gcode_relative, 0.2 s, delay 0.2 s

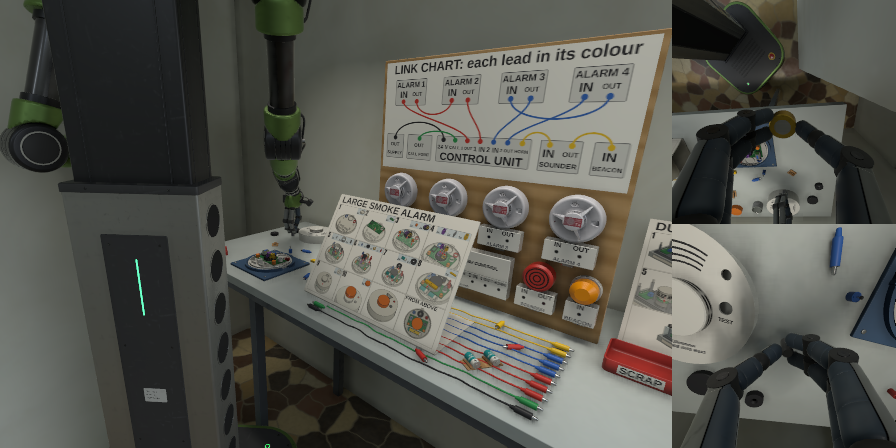R 592 -154 60, -6 2 -100, -94 33 6, 3, tips 0 -10 145, 12 10 146, -12 10 146. L 309 135 222, -2 -2 -100, 77 64 -3, 23, tips 0 21 145, 12 -20 147, -12 -19 147. Base. Camera -780 -391 474, 96 5 -27, 5 -100 1

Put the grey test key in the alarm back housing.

T1 G91 G1 X-3.0 Y-0.2 Z5.0 A0.0 B0.0 C0.0 S0.3
T2 G91 G1 X0.0 Y0.0 Z0.0 A0.0 B0.0 C0.0 S8.1
